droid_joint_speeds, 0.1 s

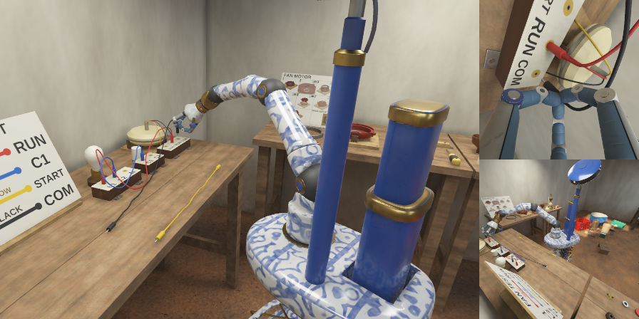R joints 21 46 16 62 31 35 -59, 804 -51 100, 69 32 -64, 59 27 76, 1, tips 0 -6 130, 9 3 134, -9 4 133. Torso joints 358. Base. Camera -370 763 542, 64 -66 -39, -71 -70 3

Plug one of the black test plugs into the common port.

[-0.04, 0.00, -0.09, 0.00, -0.05, 0.16, 0.15, 1.00, 0.000, 0.000, 0.000, 0.000, 0.000, 0.000, 0.000, 0.000, 0.000, 0.000, 0.000, 0.000, 0.00]
